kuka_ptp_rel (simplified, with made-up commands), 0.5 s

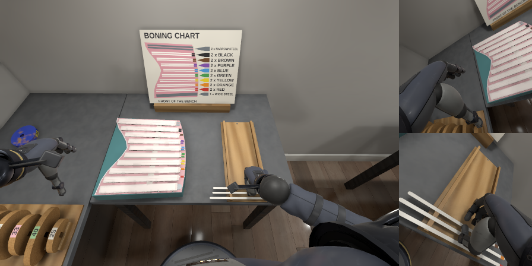R joints -16 46 -30 127 0 -71 64, 331 -245 790, -10 2 -99, 97 -22 -10, 1, tips 18 35 106, 18 59 108, 7 43 74, -10 40 66, -21 39 60. L joints 8 37 1 144 35 -107 30, 401 269 1033, 0 0 -100, -100 0 0, 96, tips 15 12 123, 21 -106 124, 4 -106 125, -13 -107 122, -28 -104 102. Torso joints 766. Base. Head -13 53. Camera 122 -16 1468, 58 -13 -80, -22 -98 0

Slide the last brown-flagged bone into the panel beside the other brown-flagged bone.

R: PTP_REL {A1 -2.17, A2 -1.28, A3 -1.23, A4 -2.55, A5 -7.77, A6 4.62, A7 3.41}
R: GRIP(1.6)
L: PTP_REL {A1 -0.27, A2 0.00, A3 0.08, A4 0.06, A5 -0.09, A6 0.18, A7 -0.04}
SET_torso({t1 0.9})
